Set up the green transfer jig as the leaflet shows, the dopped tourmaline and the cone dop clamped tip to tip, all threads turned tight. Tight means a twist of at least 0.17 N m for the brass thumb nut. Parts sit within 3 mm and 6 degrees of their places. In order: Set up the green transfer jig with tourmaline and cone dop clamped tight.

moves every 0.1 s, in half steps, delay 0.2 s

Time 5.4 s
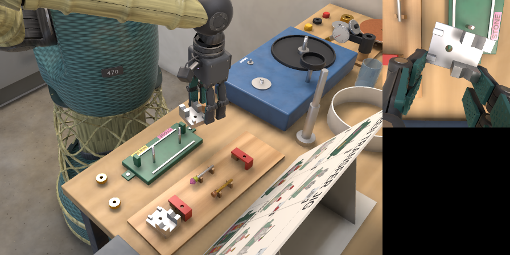C542 R512644425501600499441501581055e401552389

R495508503501494502500
hold
hold
R500500500
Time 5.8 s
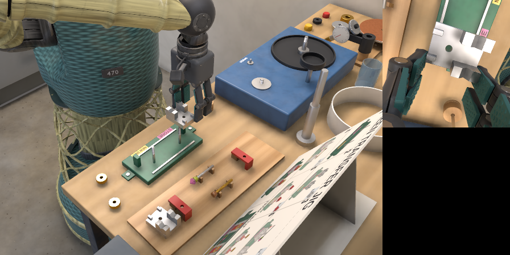C542 R506646427500600500426500567055e397556386

hold
hold
R496500500
R491500501498498501500
R491502501
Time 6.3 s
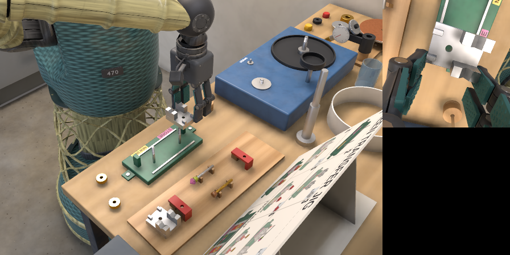C542 R505646427500600500426500567055e396556386

R494506502
R497508499
R498510501
R498510501
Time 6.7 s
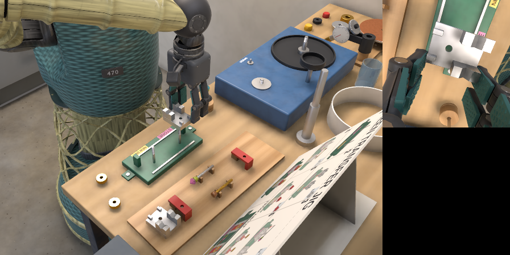C542 R504647427500600499425500566055e395556386

R500510500
R500510500
R501510502
R501510502
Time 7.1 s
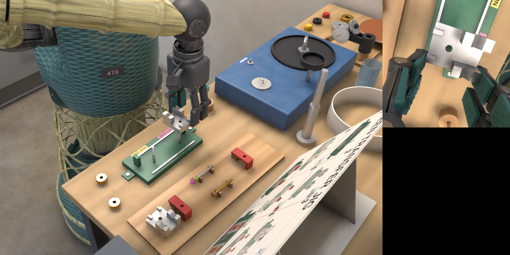C542 R503649427500600499425500566055e396557386

R500510500
R500498500
R500498500
hold
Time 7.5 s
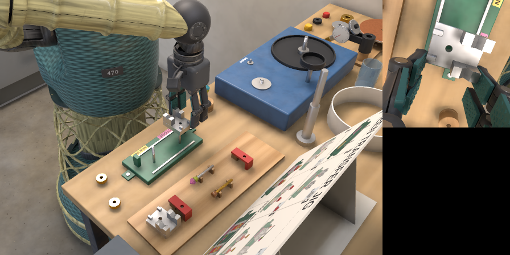C542 R504651427500600499425501566055e397557385

hold
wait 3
R499500498
R496500498
R496500498
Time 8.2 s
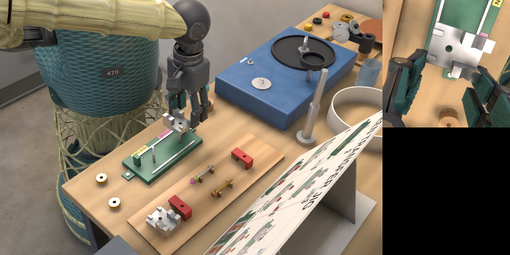C542 R504651427500600499425500566055e396557385

hold
R502500499
R503500501
R503500501
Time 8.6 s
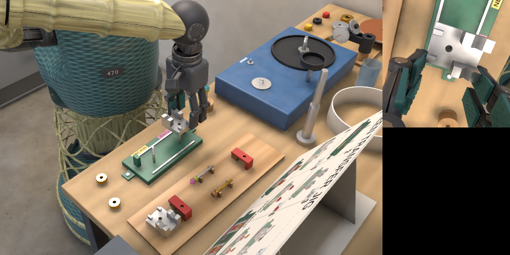C542 R503651427500600499425500566055e396557385

hold
R499500503
R498500504500498500500
hold
hold
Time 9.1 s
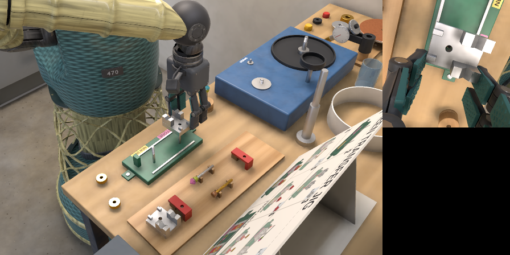C542 R503651427500600499425500566055e396557385

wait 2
R500500500
R500504500
R500506500
R500508500
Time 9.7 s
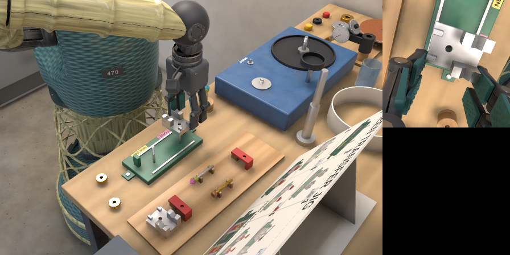C542 R503651427500600499425500566055e396558385

R501510502
R501510502
R500510500
R500510500
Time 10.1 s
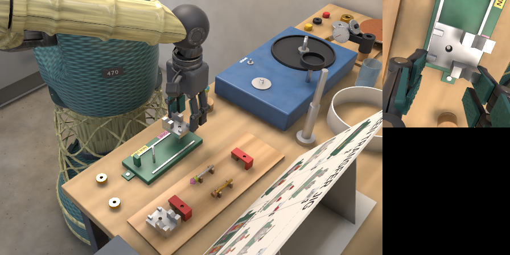C542 R503654427500600499425500566055e397558385

R500512500
R501510502
R501510502
R500510500
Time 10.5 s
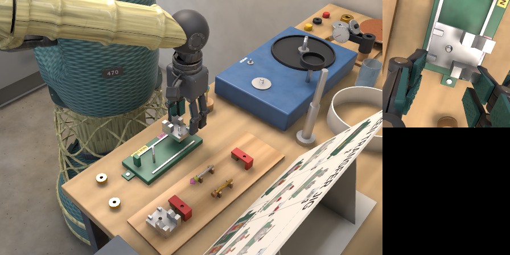C542 R503656427500600500425500566055e397559384

R500510500
R501510502
R501512502
R501512502
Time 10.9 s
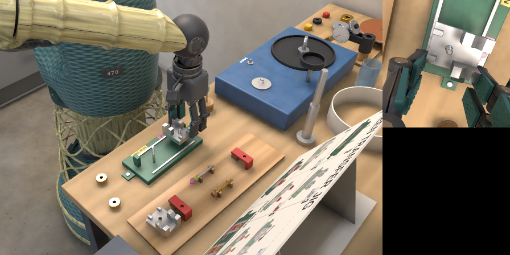C542 R503659427500600500425500566055e398560383

R501512502
R501510502
R501510502
R501512502
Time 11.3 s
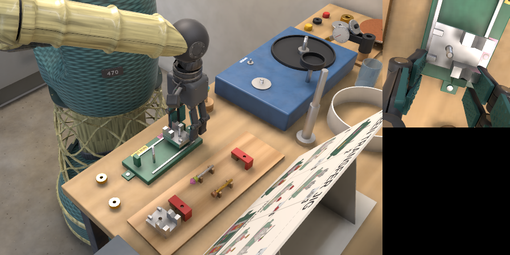C542 R503661427500600499425500566055e399561383

R501512502
R501510502
hold
hold
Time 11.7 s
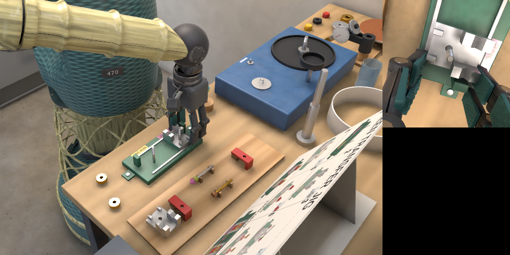C542 R503664427500600500425500566055e400562382

R501504502502500499510
R501498502502500499509
R501476502
R498450497
R493430478
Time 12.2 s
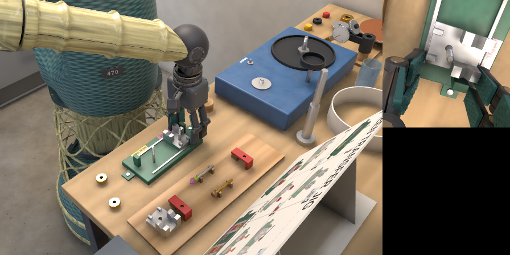C542 R503664427500600500425500566066e400562382

R489426453500500500505
R485448417
R478478391500500500504
R475496376
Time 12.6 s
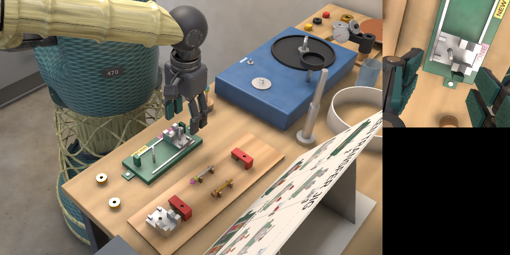C542 R502650422500600500425500566068e392559384

R474500374498502501503
R475500376
R474502374498500501503
R475502376
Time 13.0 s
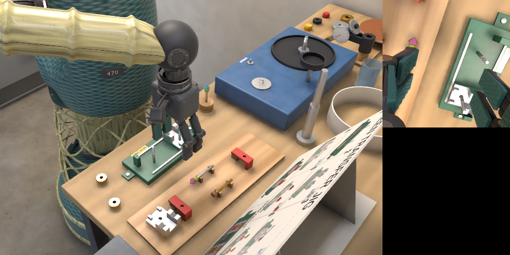C542 R497647397500600500425500566076e380565380

R477504386
R482510416
R489514445498502501500
R497512476
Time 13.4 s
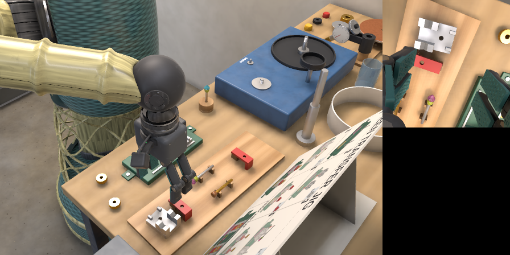C542 R492647371500600501425500566079e372571377

R500506493
hold
hold
R504522500500496500495
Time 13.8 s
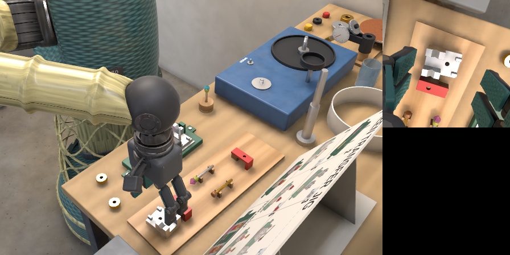C542 R490650363500600500426500567079e372574376

R506542498500494500489
R505556497500494500500
R505554497
R504548500500496500500
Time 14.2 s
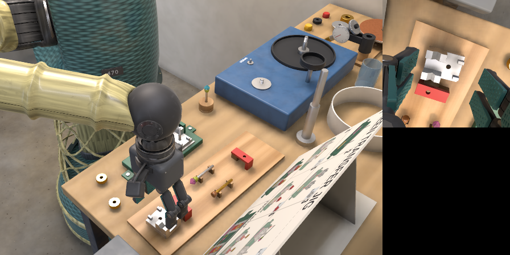C542 R491654363500600500424500565067e373576375

R502534499
R500516500
hold
hold
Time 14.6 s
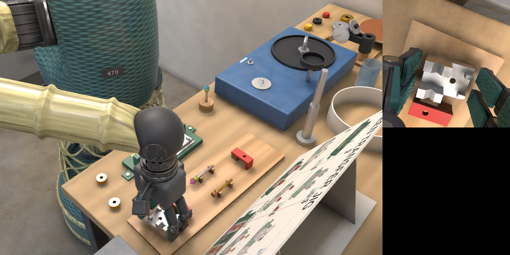C542 R491664363499600500422499563068e374580373

R501500502499500498476
hold
hold
hold
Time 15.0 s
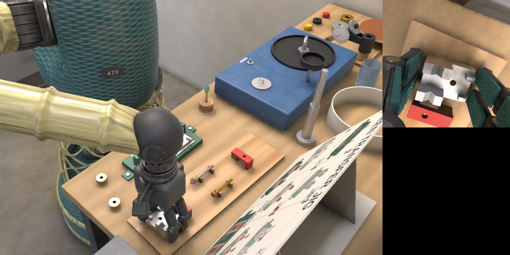C542 R492665363500600500422500563058e374580373

hold
hold
R500474500
R501448502501504502500
R500420507500516500500
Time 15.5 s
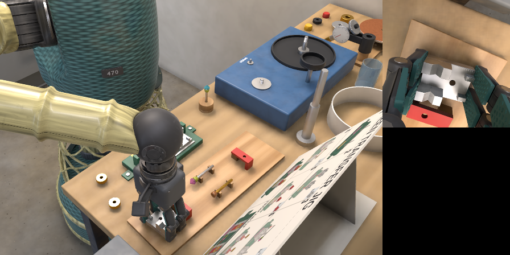C542 R491665363500600500422500563055e374580373

R498412515500532500500
R494436528500560500500
R493470540501584502500
R493492545501596502500
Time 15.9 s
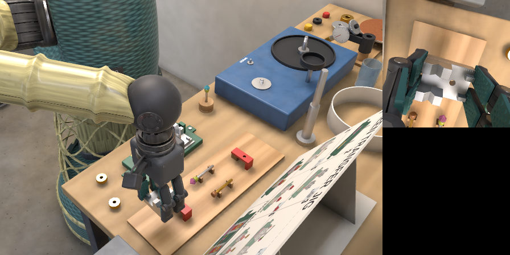C542 R491648365501600500435501576055e372573377

R493496545500596500500
R491498546500598500500
R491498546500600500500
R491498546501600502500
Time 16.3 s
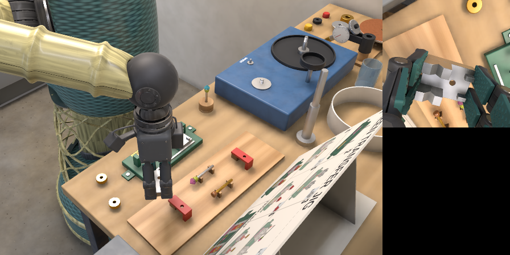C542 R489646374500600499501500600055e372561383

R491498546501600502500
R491498546500602500500
R491496549500604500500
R491496549500604500500
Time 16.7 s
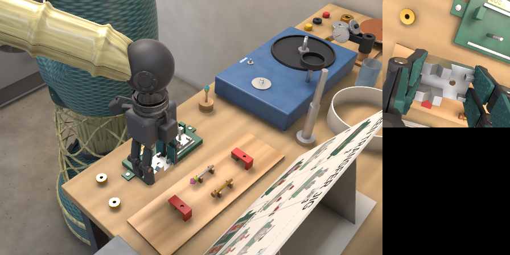C542 R487647384500600500570500572055e374549392

R491498549500608500500
R492498550500610500500
R492498550500606500500
R491500546500600500500
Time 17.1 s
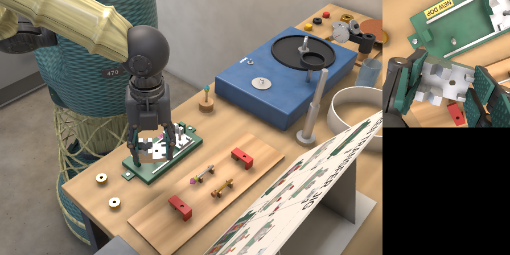C542 R485647395500600499600500499055e378534406

R493506533503576501500e518472539
R495512522503548501500e496506490
R498512508500524500500e488518474
R499506503500508500500e488518477
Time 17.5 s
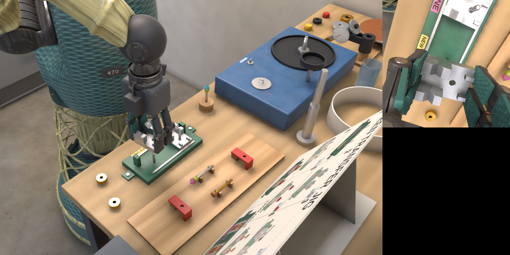C542 R483647404500600500579500439055e385522421

Re491510487
hold
hold
hold
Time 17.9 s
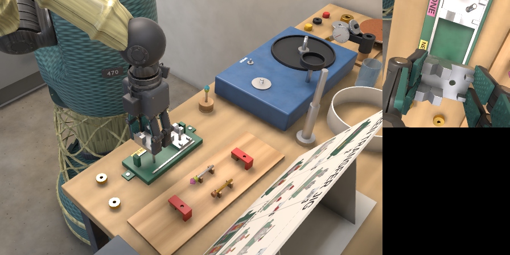C542 R483649404500600500575500433055e383525417

R501500502
R499504503
R498508504
R499510503
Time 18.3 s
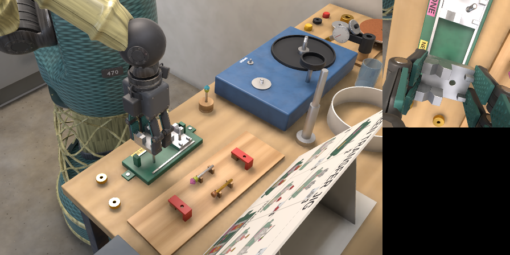C542 R483649404500600500575500434055e383525417

R500510500
R500510500
R500510500
R500510500
